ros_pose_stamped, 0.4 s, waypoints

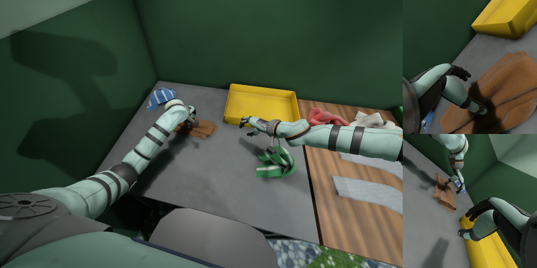R 527 -58 882, 21 31 -93, 53 76 37, 31, tips 13 18 104, 18 62 105, 4 61 105. L 583 202 820, 9 0 -100, -100 1 -9, 75, tips 12 5 104, 18 -83 105, 3 -83 105. Base. Head 14 49. Camera 122 19 1382, 56 16 -81, 25 -97 -3
right_pose: {position: {x: 0.5275, y: -0.0576, z: 0.8821}, orientation: {x: 0.296, y: 0.936, z: 0.182, w: 0.056}}
right_gripper: {position: 0.0310}
right_thumb: {thumb_x: 0.0125, thumb_y: 0.0176, thumb_z: 0.1044}
right_index: {index_x: 0.0181, index_y: 0.0615, index_z: 0.1054}
right_middle: {middle_x: 0.0036, middle_y: 0.0608, middle_z: 0.1054}
left_pose: {position: {x: 0.5835, y: 0.2024, z: 0.8202}, orientation: {x: -0.704, y: 0.708, z: -0.034, w: 0.032}}
left_gripper: {position: 0.0751}
left_thumb: {thumb_x: 0.0125, thumb_y: 0.0046, thumb_z: 0.1045}
left_index: {index_x: 0.0178, index_y: -0.0832, index_z: 0.1052}
left_middle: {middle_x: 0.0033, middle_y: -0.0829, middle_z: 0.1052}
base: {forward: 0.0000, left: 0.0000, turn_left: 0.000}
head: {pan: 0.250, tilt: 0.848}

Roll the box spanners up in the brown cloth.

right_pose: {position: {x: 0.5275, y: -0.0574, z: 0.8820}, orientation: {x: 0.296, y: 0.936, z: 0.182, w: 0.056}}
right_gripper: {position: 0.0313}
right_thumb: {thumb_x: 0.0123, thumb_y: 0.0175, thumb_z: 0.1044}
right_index: {index_x: 0.0177, index_y: 0.0618, index_z: 0.1055}
right_middle: {middle_x: 0.0037, middle_y: 0.0614, middle_z: 0.1054}
left_pose: {position: {x: 0.5613, y: 0.2322, z: 0.8814}, orientation: {x: -0.705, y: 0.706, z: -0.049, w: 0.049}}
left_gripper: {position: 0.0752}
left_thumb: {thumb_x: 0.0126, thumb_y: 0.0049, thumb_z: 0.1042}
left_index: {index_x: 0.0178, index_y: -0.0840, index_z: 0.1057}
left_middle: {middle_x: 0.0033, middle_y: -0.0831, middle_z: 0.1052}
base: {forward: 0.0002, left: 0.0000, turn_left: 0.000}
head: {pan: 0.248, tilt: 0.848}
